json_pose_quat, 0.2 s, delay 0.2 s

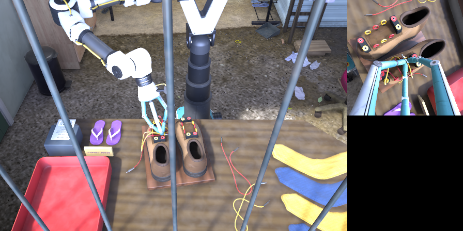R 506 -260 926, 38 20 -90, 52 -85 3, 5, tips 0 -5 199, 13 7 199, -7 4 199. Base. Camera 1298 -305 1835, -69 8 -72, 14 99 -2
{"arm": {"position": [0.506, -0.260, 0.926], "rotation": [0.047, -0.938, -0.268, -0.216], "gripper": 0.005, "thumb": [0.000, -0.005, 0.199], "index": [0.013, 0.007, 0.199], "middle": [-0.007, 0.004, 0.199]}, "base": [0.000, 0.000, 0.000]}

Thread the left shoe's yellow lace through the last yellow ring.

{"arm": {"position": [0.509, -0.249, 0.934], "rotation": [-0.051, -0.923, -0.361, -0.124], "gripper": 0.004, "thumb": [0.000, -0.004, 0.199], "middle": [-0.006, 0.003, 0.198]}}
